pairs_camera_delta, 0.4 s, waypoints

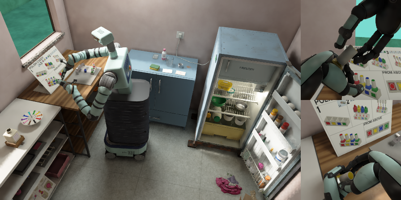R -748 -197 1882, -36 93 0, -43 -17 89, 28, tips 13 19 104, 20 59 105, 5 60 105. L -783 -169 1933, -36 -23 91, 84 34 42, 0, tips 13 -14 104, 15 -22 79, 4 -29 58. Base. Camera 2125, 3 -74 -67

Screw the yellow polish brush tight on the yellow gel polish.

R: position x=+0 y=+0 z=+1 rotation rx=-0.5 ry=+1.1 rz=+0.5 grip=-16 thumb thumb_x=+0 thumb_y=+8 thumb_z=+0 index index_x=+0 index_y=-7 index_z=+0 middle middle_x=+0 middle_y=-8 middle_z=+0 | L: position x=+0 y=+0 z=+0 rotation rx=+0.0 ry=+0.0 rz=+0.1 thumb thumb_x=+0 thumb_y=+0 thumb_z=+0 index index_x=+0 index_y=+0 index_z=+0 middle middle_x=+0 middle_y=-2 middle_z=-5 | base forward=+0 left=+0 turn_left=+0.0
